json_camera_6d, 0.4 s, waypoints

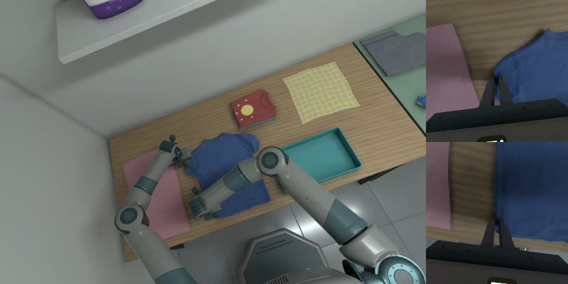R -1 345 1172, 20 36 91, 93 -35 -7, 12. L -142 126 1290, 20 36 91, 93 -35 -7, 11. Base. Camera 1207, -20 -36 -91
{"right": {"position": [-0.001, 0.345, 1.172], "rotation": [-0.291, -0.866, 0.408, 0.935, -0.348, -0.071], "gripper": 0.012}, "left": {"position": [-0.142, 0.126, 1.290], "rotation": [-0.296, -0.863, 0.411, 0.934, -0.352, -0.066], "gripper": 0.011}, "base": [0.000, 0.000, 0.000]}

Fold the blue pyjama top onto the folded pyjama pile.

{"right": {"position": [0.006, 0.344, 1.174], "rotation": [-0.289, -0.866, 0.408, 0.937, -0.344, -0.066], "gripper": 0.006}, "left": {"position": [-0.133, 0.124, 1.291], "rotation": [-0.295, -0.864, 0.409, 0.935, -0.350, -0.065], "gripper": 0.005}, "base": [0.000, 0.000, 0.000]}
